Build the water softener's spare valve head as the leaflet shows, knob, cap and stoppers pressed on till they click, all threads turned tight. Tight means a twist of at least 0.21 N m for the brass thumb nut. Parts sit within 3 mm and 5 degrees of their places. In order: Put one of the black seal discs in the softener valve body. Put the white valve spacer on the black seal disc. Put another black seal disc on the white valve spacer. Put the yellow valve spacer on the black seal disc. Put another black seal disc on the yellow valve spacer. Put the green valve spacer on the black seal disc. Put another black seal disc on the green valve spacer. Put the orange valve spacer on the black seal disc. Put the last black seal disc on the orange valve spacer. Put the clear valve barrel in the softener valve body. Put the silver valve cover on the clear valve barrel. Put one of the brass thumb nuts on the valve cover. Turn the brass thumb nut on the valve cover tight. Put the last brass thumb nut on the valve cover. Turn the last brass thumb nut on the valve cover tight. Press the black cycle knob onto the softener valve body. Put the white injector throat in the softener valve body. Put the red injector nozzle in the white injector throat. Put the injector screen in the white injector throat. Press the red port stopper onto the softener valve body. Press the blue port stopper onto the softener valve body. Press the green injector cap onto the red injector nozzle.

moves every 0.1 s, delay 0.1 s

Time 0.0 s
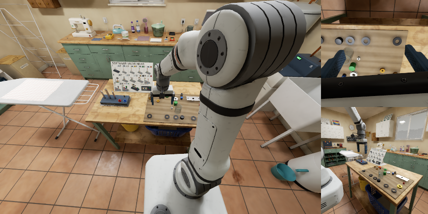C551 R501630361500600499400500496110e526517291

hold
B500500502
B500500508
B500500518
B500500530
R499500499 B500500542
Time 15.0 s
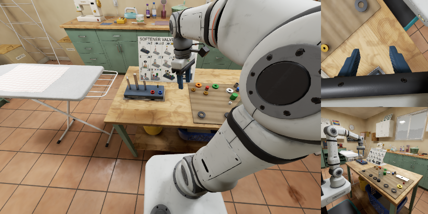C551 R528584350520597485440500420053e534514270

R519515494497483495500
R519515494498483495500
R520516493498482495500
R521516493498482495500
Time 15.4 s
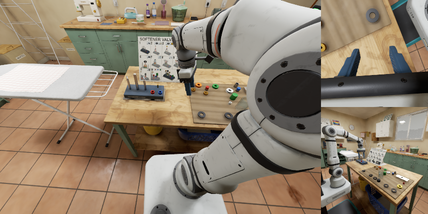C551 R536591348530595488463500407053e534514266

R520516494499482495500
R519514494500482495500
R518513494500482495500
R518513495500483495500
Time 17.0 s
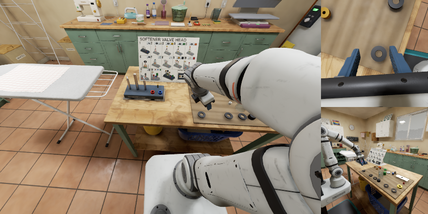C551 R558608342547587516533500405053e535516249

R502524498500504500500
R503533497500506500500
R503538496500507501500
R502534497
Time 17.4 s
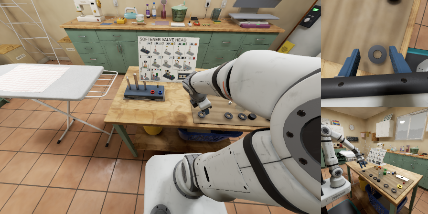C551 R559619341548587513526500403053e535515256

R501526498500502500500
R500514499
hold
hold
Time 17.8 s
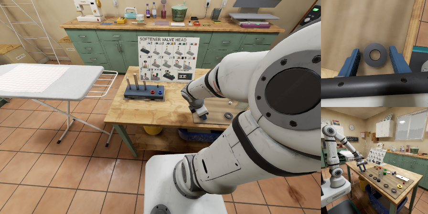C551 R559629340548587511523500403053e534514265

hold
R500500500500500500460
R500500500500500500460
R500500500500500500460
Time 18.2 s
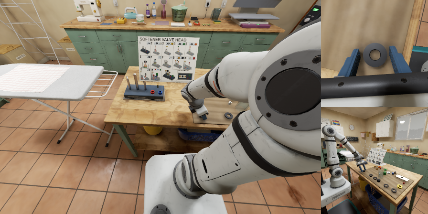C551 R559629340548587511523500403053e534514266

R500500500500500500460
R500500500500500500490
R500500500500500500490
R500498500500500500490
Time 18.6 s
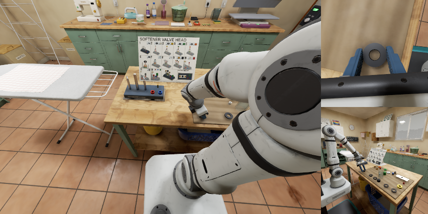C551 R559629340548587511523500403042e534514266

R499489500
R496479501500499500500
R485475506500495500500
R472476512500490500500
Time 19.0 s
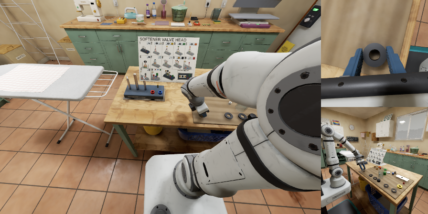C551 R558623340548587512524500403042e535514262

R462478516500486500500
R456480518500484500500
R454481520500483500500
R454482520500483501500
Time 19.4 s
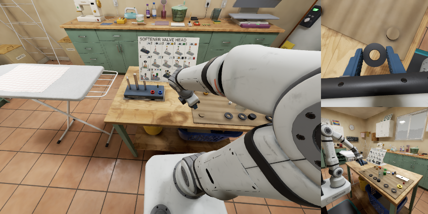C551 R543614346546586521541500409042e537515258

R454482519500483501500
R454481519500482501500
R453481519500482501500
R453481519500483500500
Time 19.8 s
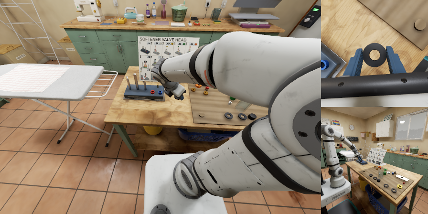C551 R524606354539587531563500422042e537514261

R452481519500483500500
R452482520500482500500
R453481519500482501500
R453481519500483501500
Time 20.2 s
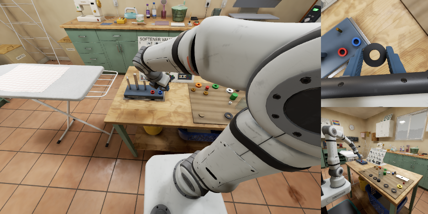C551 R501597363529587541583499444042e534514267

R453481519500482501500
R454482518500482500500
R454482518501483500500
R453482518501484501500
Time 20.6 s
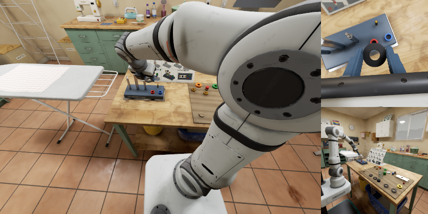C551 R481589371517587546594499467042e529515274

R455482517500484501500
R459483516500485500500
R468487512500488500500
R478491508500492501500
